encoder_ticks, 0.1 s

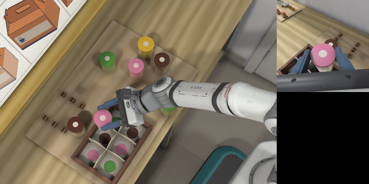R joints -8 16 122 -80 -35 -128, 597 198 194, 54 64 -54, 76 -65 0, 53. Torso joints 422. Base. Camera 313 392 1334, 21 -27 -94, -79 -62 0
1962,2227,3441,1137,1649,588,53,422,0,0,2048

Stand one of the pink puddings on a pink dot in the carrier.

1908,2229,3441,1190,1684,573,46,422,0,0,2048
